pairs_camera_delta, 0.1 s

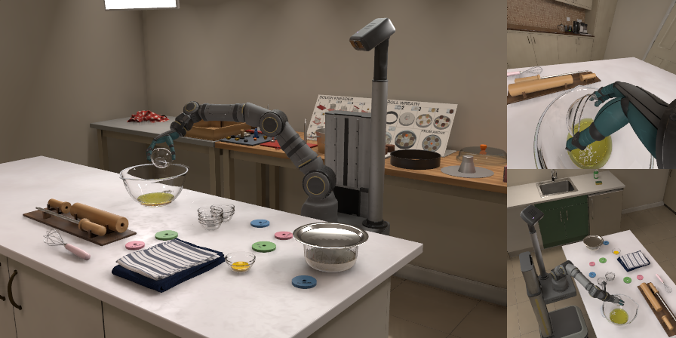R -333 -41 2038, -2 93 -36, -100 0 6, 75, tips 14 -9 104, 19 81 106, 2 78 105. Base. Camera 614, -2 -97 -24

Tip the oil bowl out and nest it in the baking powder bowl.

position x=+2 y=-11 z=-11 rotation rx=+11.5 ry=-5.0 rz=-1.4 grip=-15 thumb thumb_x=+0 thumb_y=+9 thumb_z=+2 index index_x=+0 index_y=+0 index_z=+0 middle middle_x=+1 middle_y=-10 middle_z=-1 | base forward=+0 left=+0 turn_left=+0.0
